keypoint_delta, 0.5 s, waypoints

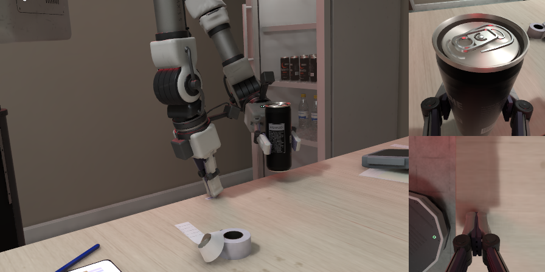R 1 291 857, 24 95 19, 61 1 -80, 0. L 142 227 914, 21 38 -90, -97 0 -23, 50. Camera 311, -1 21 98, 100 6 0

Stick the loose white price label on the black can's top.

R499503501502499499502499499 L500500500508499502492499499
